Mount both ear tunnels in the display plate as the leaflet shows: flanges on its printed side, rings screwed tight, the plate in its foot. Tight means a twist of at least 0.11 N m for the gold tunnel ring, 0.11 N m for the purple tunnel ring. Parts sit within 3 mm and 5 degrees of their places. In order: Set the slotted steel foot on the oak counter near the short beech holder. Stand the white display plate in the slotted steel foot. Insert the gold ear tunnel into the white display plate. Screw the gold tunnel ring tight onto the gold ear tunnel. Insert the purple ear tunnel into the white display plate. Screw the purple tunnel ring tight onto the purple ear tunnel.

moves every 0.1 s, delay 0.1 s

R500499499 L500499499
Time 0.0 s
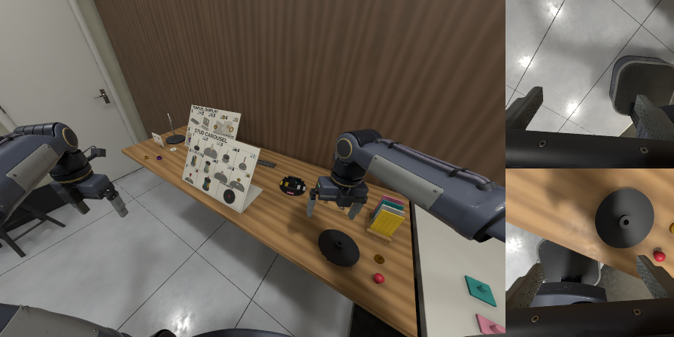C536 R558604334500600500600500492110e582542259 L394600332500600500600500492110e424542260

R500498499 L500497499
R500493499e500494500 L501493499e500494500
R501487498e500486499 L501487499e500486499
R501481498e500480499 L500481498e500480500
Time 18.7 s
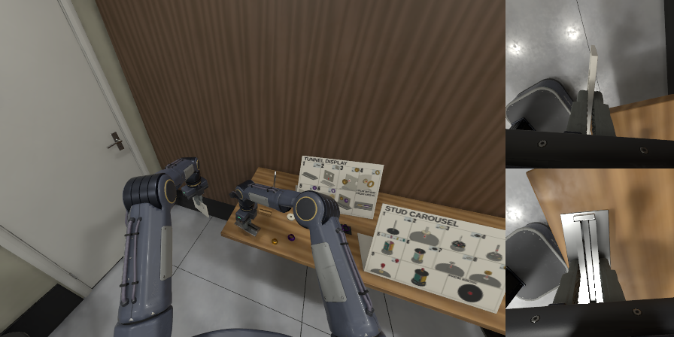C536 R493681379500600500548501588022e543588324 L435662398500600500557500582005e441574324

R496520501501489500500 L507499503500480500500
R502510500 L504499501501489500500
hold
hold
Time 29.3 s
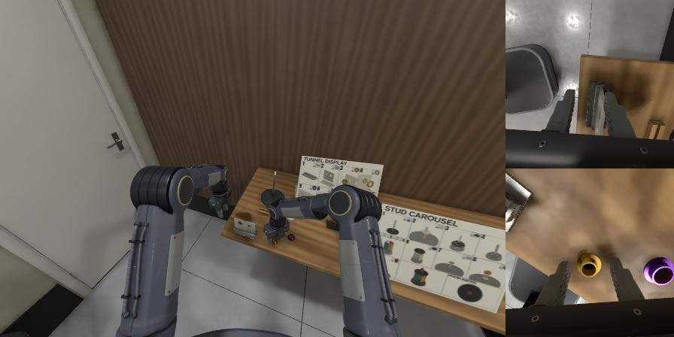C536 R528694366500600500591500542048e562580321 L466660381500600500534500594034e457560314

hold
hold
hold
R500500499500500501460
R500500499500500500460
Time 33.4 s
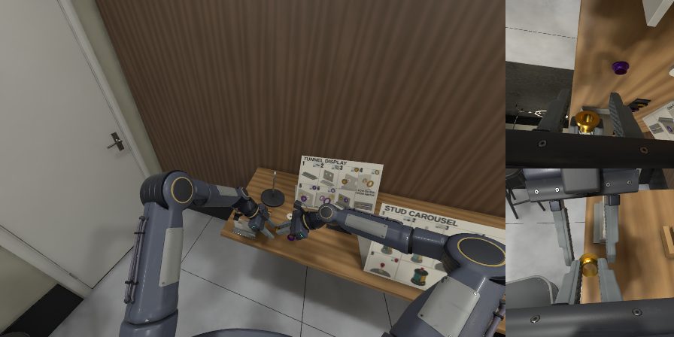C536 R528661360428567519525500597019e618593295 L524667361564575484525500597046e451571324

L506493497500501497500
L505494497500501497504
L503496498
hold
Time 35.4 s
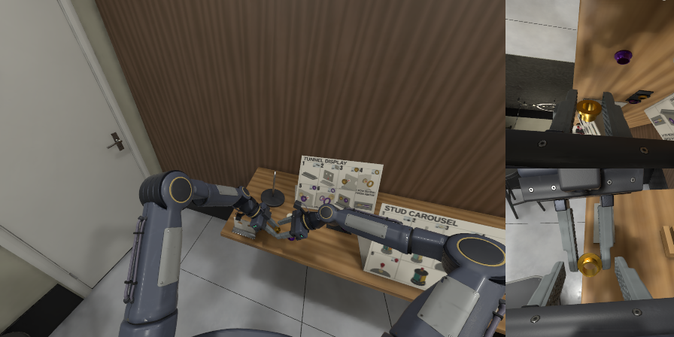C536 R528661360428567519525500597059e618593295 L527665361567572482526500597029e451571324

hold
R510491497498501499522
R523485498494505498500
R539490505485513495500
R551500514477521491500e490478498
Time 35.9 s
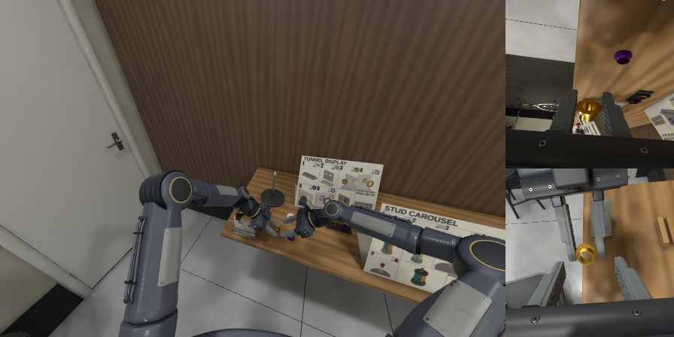C536 R535658360431570518531506595059e619589291 L527665361567572482526500597029e451571324

R558507522474527489500
R560511524474530487500
R560512524476532487500
R560511525478533486500
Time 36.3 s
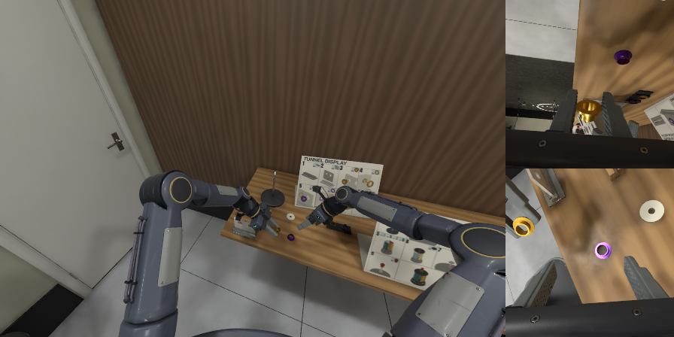C536 R560661370450586513568529568081e613581293 L527665361567572482526500597029e451571324

R561512525480535485500
R560512525483536484500
R561513525486537483500
R558514524488536483500
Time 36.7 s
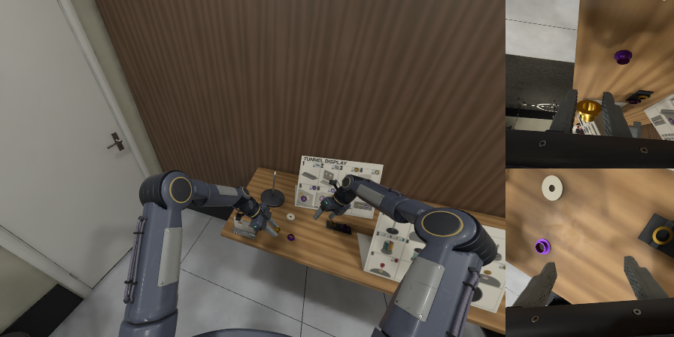C536 R586666381475597506596523515081e604581302 L527665361567572482526500597029e451571324

R549519520491533484500
R538524515494528486500
R520525507497517491500
R506522502499507495500e498518509
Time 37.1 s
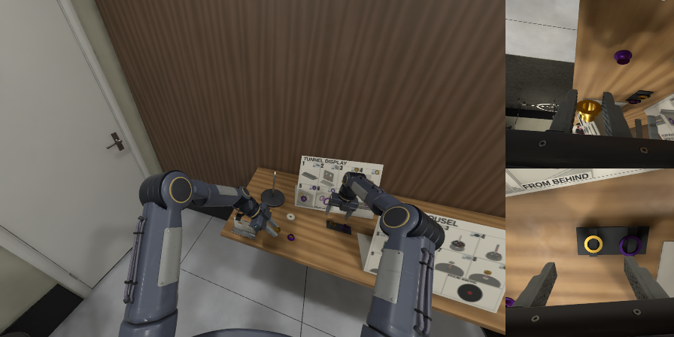C536 R606675389497600500595503469081e596590314 L527665360567572482526500597029e451571324

R500514499500502498500
hold
hold
hold
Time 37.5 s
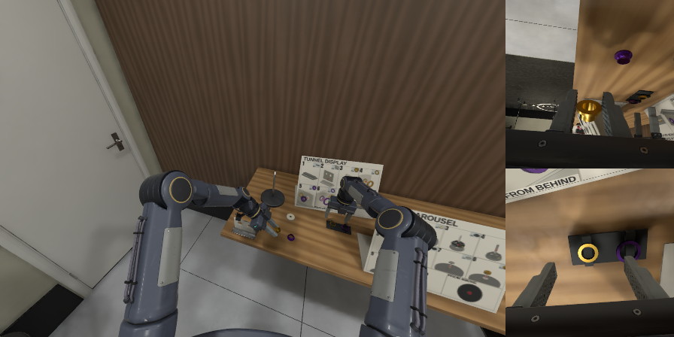C536 R606680389500600500594500466081e596595316 L527665360567572482526500597029e451571324

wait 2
R499513499500500500468
R498525499
R498526499
R499519499
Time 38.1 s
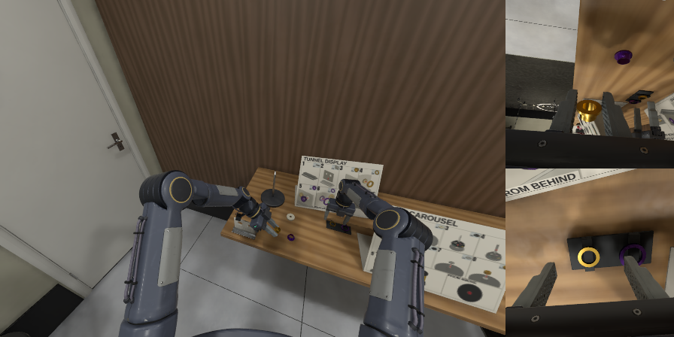C536 R606686389500600499594500466080e596598317 L527665360567572482526500597029e451571324

R499510499
R499503499
hold
hold
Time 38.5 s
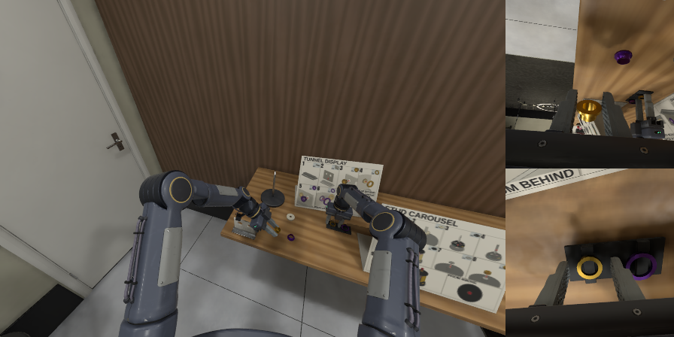C536 R606692389500600499594500466049e596601318 L527665360567572482526500597029e451571324

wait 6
R499498498500500500460
R499498498500500500460
R500499499501500500460
hold
R499499499500500500460
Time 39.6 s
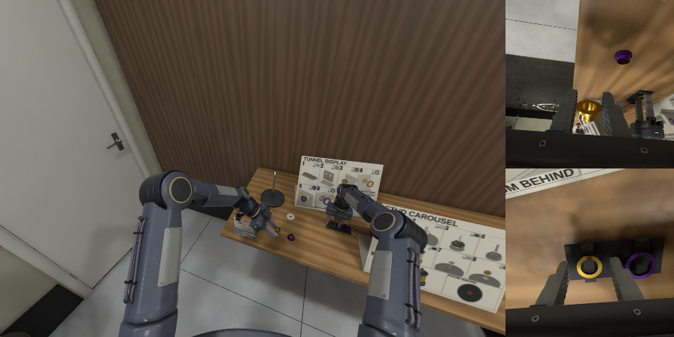C536 R606691389500600500594500466040e597601318 L527665360567572482526500597029e451571324

hold
hold
hold
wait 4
R499485499501498499500 L494499505507506502500
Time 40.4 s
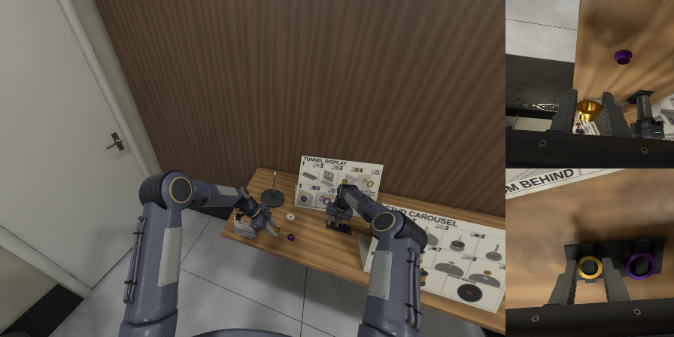C536 R606691389499600500594500466029e596601318 L527665360567572482526500597029e451571324

R498470499503495498500 L489499511513514505500
R489458497508484495500 L484499516518521508500
R476454495514472492500 L480499521522526509500
R460462491516466488500 L478498523522529510500
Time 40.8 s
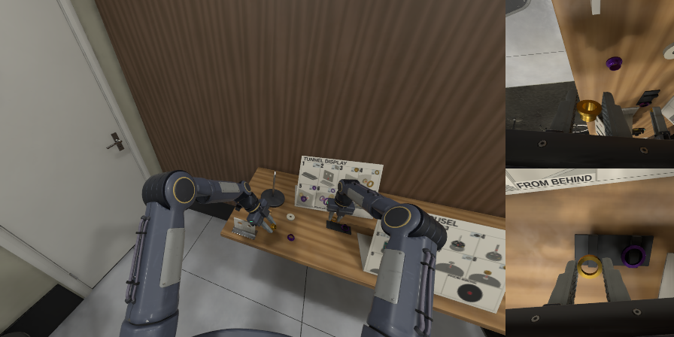C536 R603678389504600509598497482029e597590313 L522665366557581484548484586029e453570323

R446475487516463485500 L477499524521531511500
R438488484515463482500e472461484 L476500525520533512500
R438494483514465480500e461467492 L477501524518533512500
R442497484512469480500e452473499 L479501521514531512500
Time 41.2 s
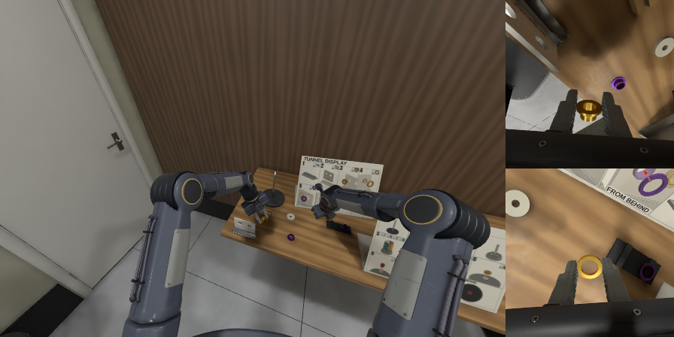C536 R581669384515592537591472532029e590567303 L512665377535593488585474546029e457571324

R447497485510473480500e444479503 L480503519511529511500
R450498485509475478500e446488505 L482507517509528511500
R445497484510474474500 L482512514509531512500
R441496484511474471500 L484518509508531512500
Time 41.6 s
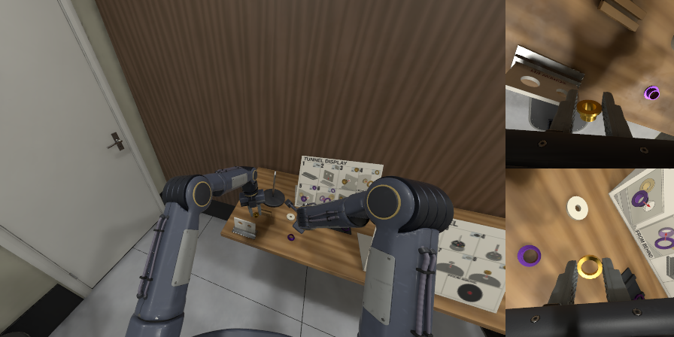C536 R558668377522578558557441557029e568558302 L504667386514599492599486501029e462575326

R439494485511475469500 L489523501505526510500
R437494484510476466500 L493526495503519508500
R438494483509479464500 L496522494
R437495481508481462500 L498517495500502501500
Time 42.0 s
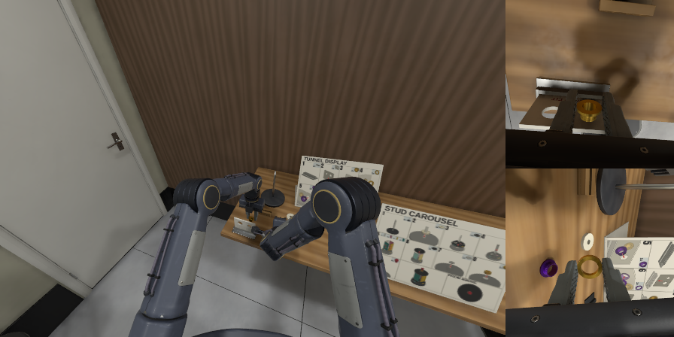C536 R531666370529555578500418557029e544561306 L500677386499600497594500466029e466579328

R438496481508484461500 L499508497500500500500
R441502482508487460500
R446513483507490459500
R457523491507492459500
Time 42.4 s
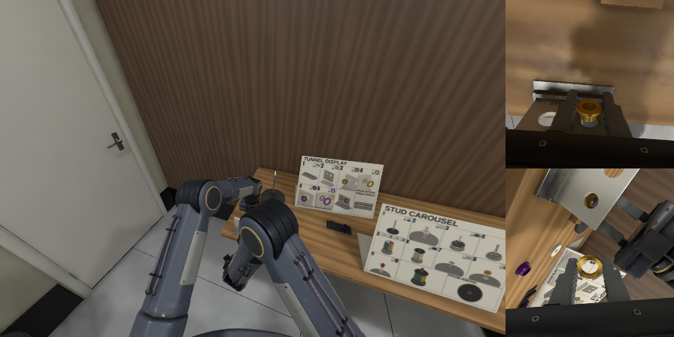C536 R505666362534526591441431542029e509573301 L500681385499600496594500466029e467581329

R476528509506495463500e459566497
R489527523505497471500e483560512 L501499499
R496518526502499484500e499538516
R498508520500499495500
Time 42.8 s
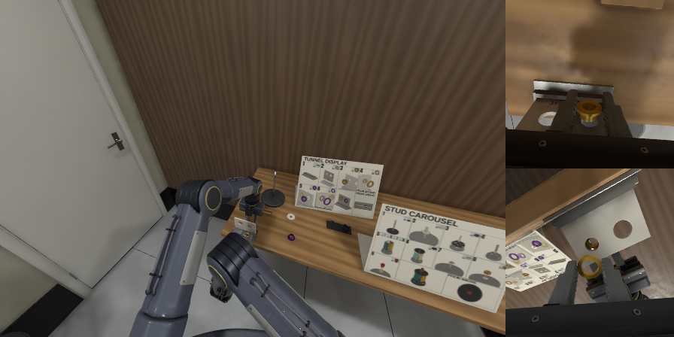C536 R495677367535501594413464533029e490599299 L500681385499600496594500466029e467581329

R500501510
R500500502
R501499500
hold
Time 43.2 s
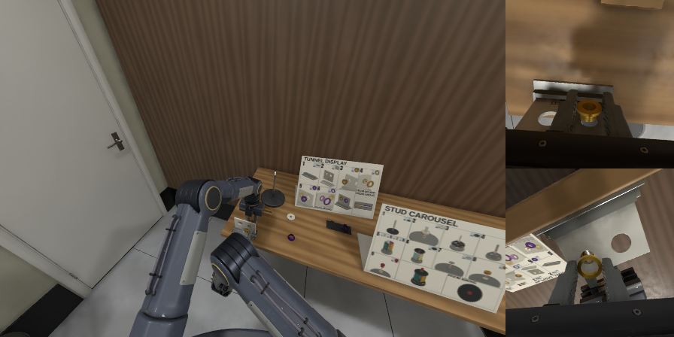C536 R494679371534500594412466532029e491603301 L500681385499600496594500466029e467581329

R501499499501500500500
hold
L502499499
hold
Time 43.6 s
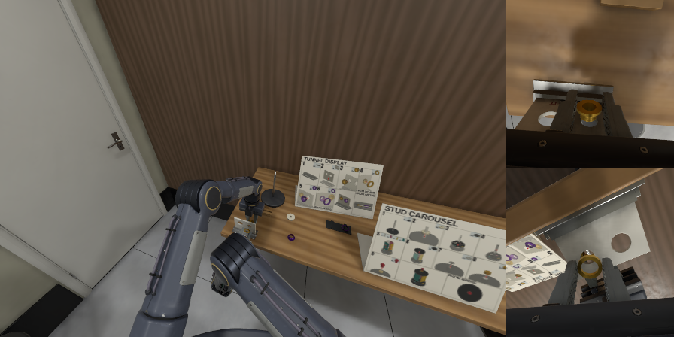C536 R494679371534500594412466532029e491604301 L500681385499600496594500466029e467581329

hold
hold
R503500502 L500500496
R504500505 L499501494
R505500507 L499500494
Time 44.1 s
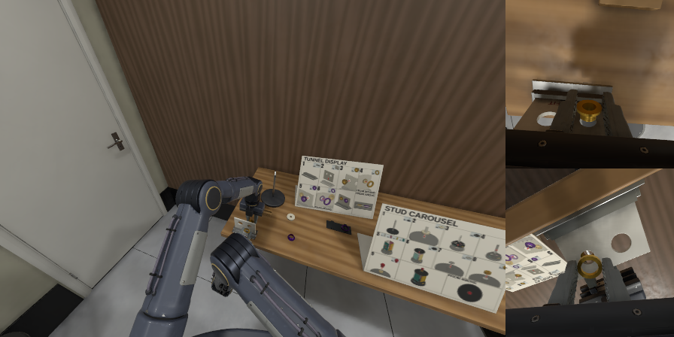C536 R495679372534500594412466532029e491604301 L500681385499600496594500466029e467581329

R505500506500499500500 L500499495
L500499496
L499499496
L499499496
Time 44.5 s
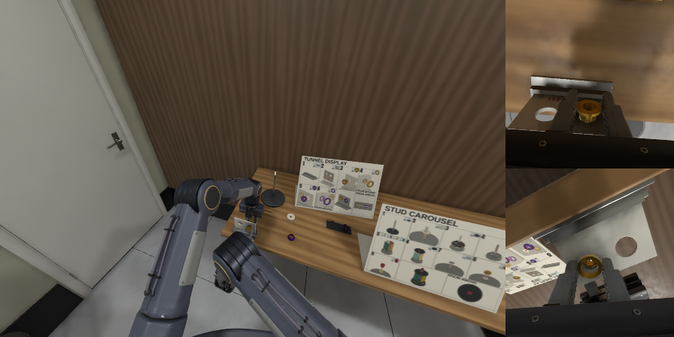C536 R496679374533500594411466531029e492604303 L499681383499600497594500466029e467580328

L500499496
hold
R501499500
hold
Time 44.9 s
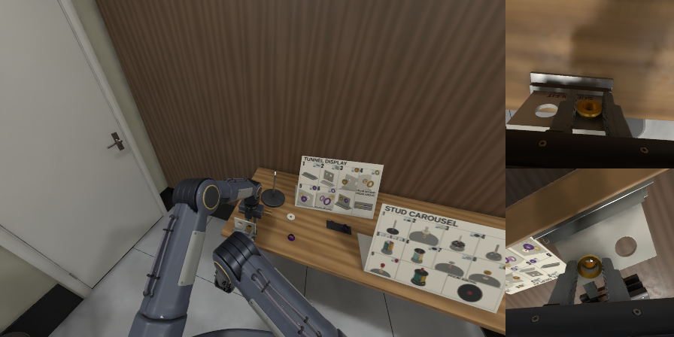C536 R496679374533500594411466531029e492604303 L499681382499600497594500466029e466579328

hold
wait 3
R502500499
hold
hold
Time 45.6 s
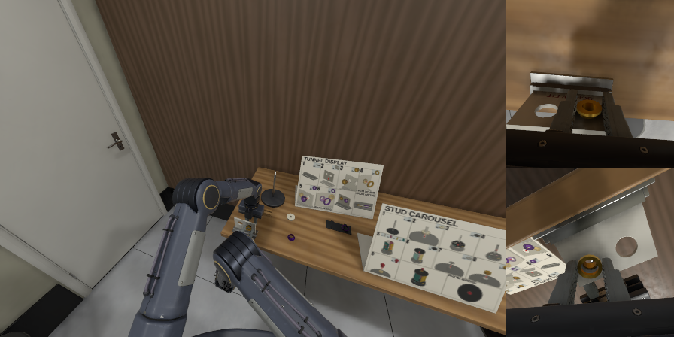C536 R497679375533500594411466531029e492604303 L499681382499600496594500466029e466579328

hold
R501499500 L500499497
R501498502 L499499496
R502498504 L499499496
R502499504 L499499496
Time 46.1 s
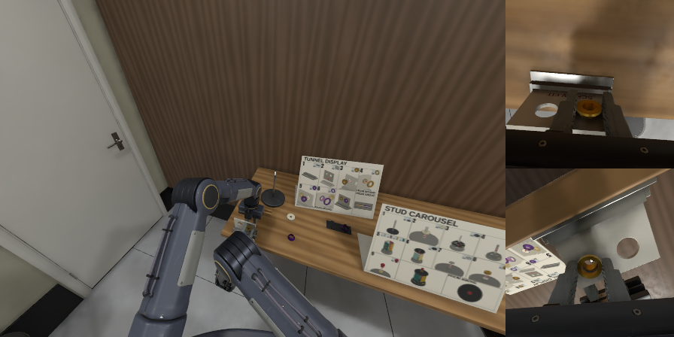C536 R497679375533500594411466531029e492604303 L499681381499600496594500466029e466578328

R502500502
hold
hold
R501499499505500514500
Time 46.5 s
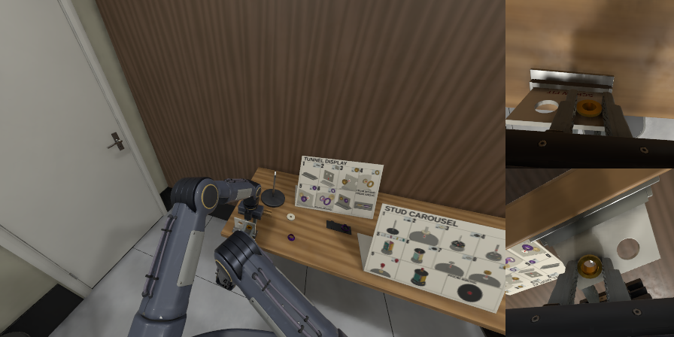C536 R497679376534500594411466531029e493604303 L499681381499600497594500466029e466578327

R501499500510500529500
R501499500514500539500
R501499500516500544500e512501512
R501499500516500546500
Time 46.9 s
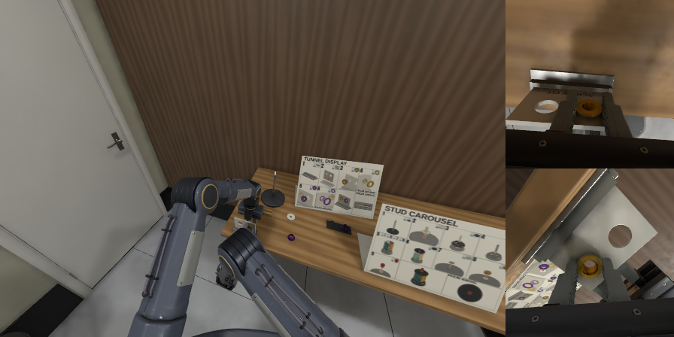C536 R497679376533500594436427523029e494604305 L498681381499600497594500466029e466578327

R502499500516500546500
R501499500516500545500
R501499500516501546500e514503513
R501499500516501545500
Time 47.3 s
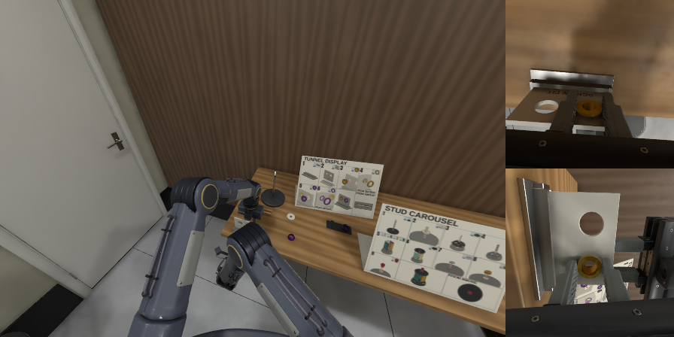C536 R497679376533500594498400501029e499604310 L498681381499600497594500466029e466577327

R501499500516500545500
R501499500517500546500
R501499500516500545500e515505512
R501499500516500545500
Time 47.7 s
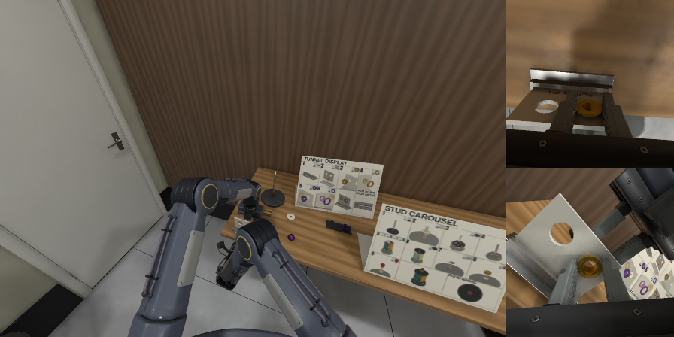C536 R497679376533500594560423479029e505606315 L498681381499600497594500466029e466578327

R501499500516500545500
R501499500515500541500
R501499500513500534515e515508510
R501499500507500520507
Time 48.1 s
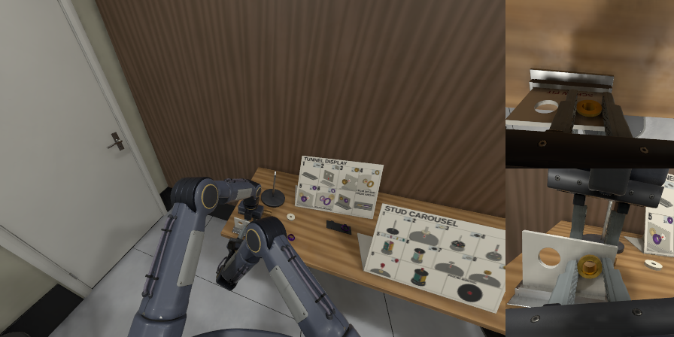C536 R497679376533500594592480468029e511608319 L498681381499600497594500466029e466578327

hold
hold
R501499499500500497500
R501499499495500483500
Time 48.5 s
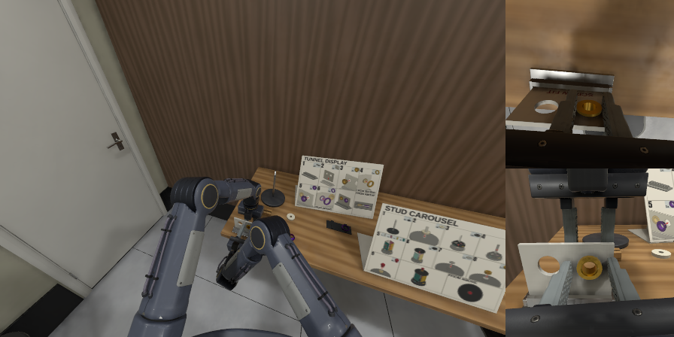C536 R497679377533500594594492467036e513609321 L498681381499600496594500466029e466577327

R500499499489500468500
R500499499484500457500
R500499498482501451500
R500499498481501448500e485495489
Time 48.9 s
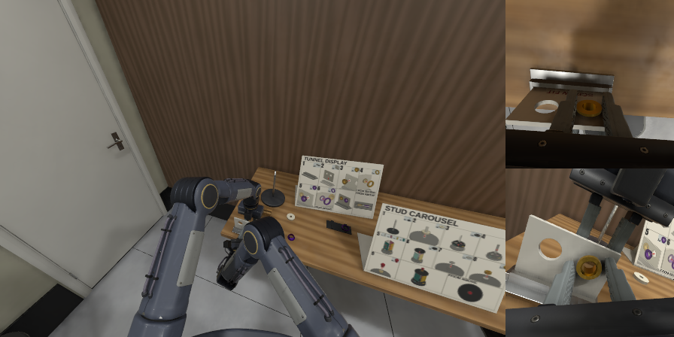C536 R497679377533500594577442473036e509607318 L498681381499600497594500466029e466577327

R500499499481500449500
R501499499481500449500
R500500499481500448500
R500500499482500449500
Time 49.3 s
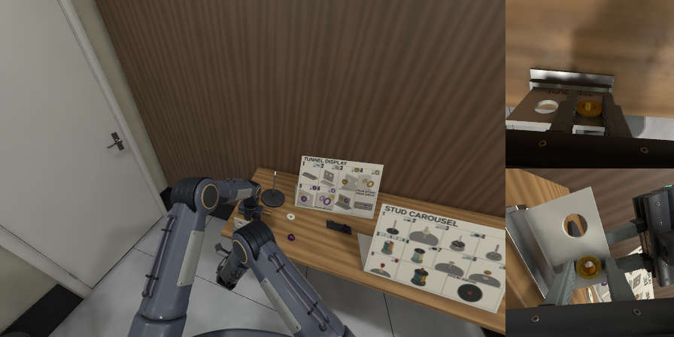C536 R497679377533500594512401496036e502605312 L498681381499600496594500466029e466578327

R501499499482500448500e489499490
R501499499481500448500
R501499499481501449500
R500499499482500449500
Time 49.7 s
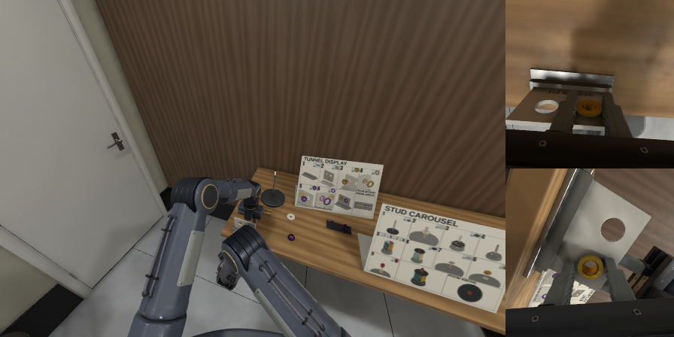C536 R497679377533500594440423522036e496604307 L498681381499600496594500466029e466578327

R500499499481500448500
R501499499482500449500e493500492
R501499499481500448500
R500499499481500448500
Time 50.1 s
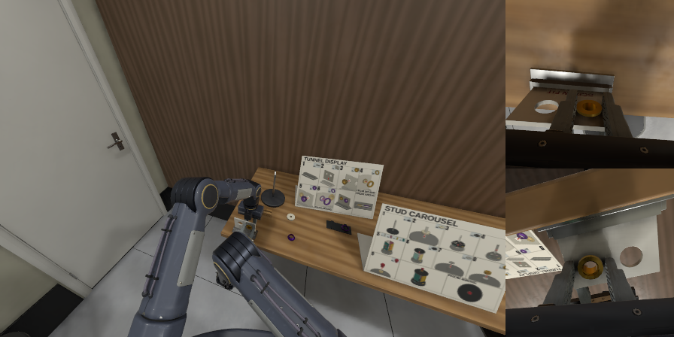C536 R498679377534500594406496534036e492604302 L498681381499600496594500466029e466578327

R500499499482500449500
R500499499481500448500e494502493
R501499499482500449500e499501499
R501499499482500449500e500500500
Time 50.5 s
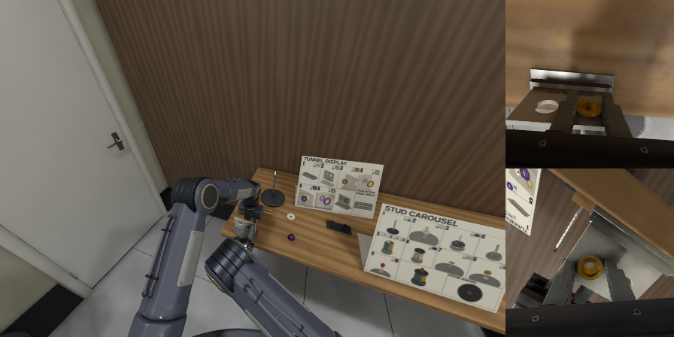C536 R497679377534500594433570524036e488605298 L498681381499600497594500466029e466577327

R501500499481500448500e500500500
R500499499481500448500e501502502
R500499499482500449500e501500501
R501499499481500448500e500500500
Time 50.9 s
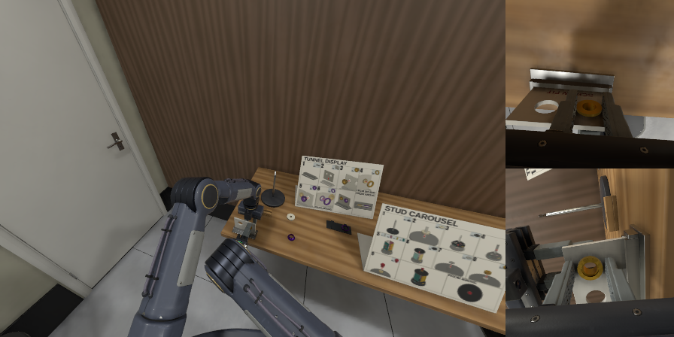C536 R497679377534500594503600500036e488605298 L498681381499600496594500466029e466578327

R501499499481500449500e501499501
R501499499483500454500
R501500499486500461500e501502502
R500500499492500478500
